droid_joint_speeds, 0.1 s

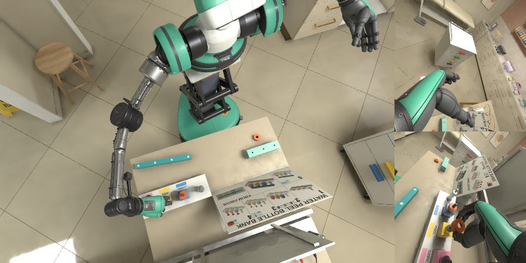R joints 61 61 -32 52 97 -95 -78, 506 -505 187, 1 0 -100, 45 89 0, 27, tips 15 26 124, 24 69 125, 6 68 125, -10 43 55, -22 42 51. L joints 52 117 2 133 -84 76 -26, 384 315 545, 86 -39 -34, -22 -87 44, 96, tips 15 12 123, 21 -106 124, 4 -106 125, -13 -107 122, -28 -104 102. Torso joints 294. Base. Camera 543 -348 1110, -24 12 -96, 45 89 0

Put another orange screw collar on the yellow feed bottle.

[0.07, -0.18, -0.06, -0.27, -0.09, 0.00, -0.27, 0.87, 0.000, 0.000, 0.000, 0.000, 0.000, 0.000, 0.000, 0.000, 0.000, 0.000, 0.000, 0.000, 0.000, 0.000, 0.000, -0.01, 0.01, 0.02, 0.00, 0.01, 0.00, 0.01, 0.00, 0.000, 0.000, 0.000, 0.000, 0.000, 0.000, 0.000, 0.000, 0.000, 0.000, 0.000, 0.000, 0.000, 0.000, 0.000, 0.000, 0.000, 0.000, 0.00]
